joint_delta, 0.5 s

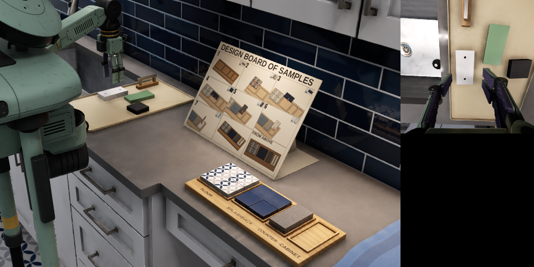R joints -86 111 78 73 72 107 5, 619 408 1001, 0 -1 -100, 5 -100 1, 64. Torso joints 577. Base. Camera -259 -1144 1681, 57 68 -46, 77 -63 3

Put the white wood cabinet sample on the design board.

R500493507499511490510500 B500500500
